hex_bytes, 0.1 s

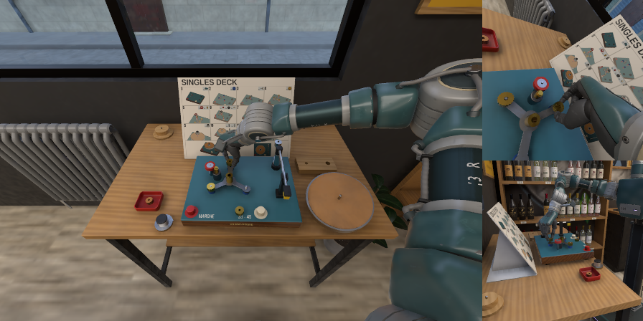R -35 450 442, 0 100 0, -64 0 77, 10, tips 15 30 124, 15 66 126, 7 44 67, -10 41 60, -22 41 54. Base. Camera 1345, 0 71 70, 100 0 0

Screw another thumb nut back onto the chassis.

7FB7FF812800800800FFF800800800800800800800800800800800800800800800800800800
